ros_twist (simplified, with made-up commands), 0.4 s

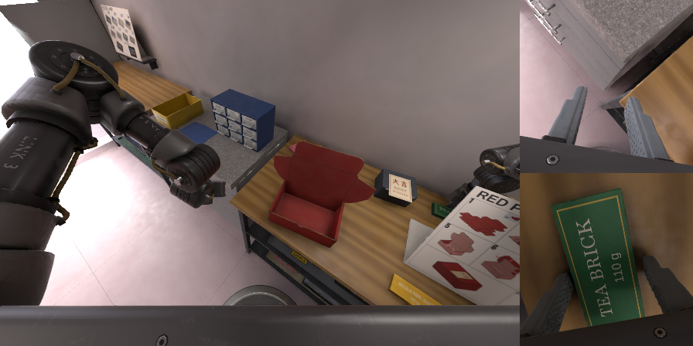R 432 -736 15, -8 -12 -99, -83 55 0, 74. L 481 164 112, 56 1 -83, 2 -100 0, 40. Base. Head 0 50. Camera 127 0 628, 64 0 -77, 0 -100 0

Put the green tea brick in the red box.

right_twist: {linear: {x: 0.000, y: 0.000, z: 0.001}, angular: {x: 0.00, y: 0.00, z: 0.00}}
right_gripper: {position: 0.068}
left_twist: {linear: {x: 0.000, y: 0.000, z: 0.000}, angular: {x: 0.00, y: 0.00, z: 0.00}}
left_gripper: {position: 0.040}
cmd_vel: {linear: {x: 0.000, y: 0.000}, angular: {z: 0.000}}
head: {pan: 0.00, tilt: 0.00}
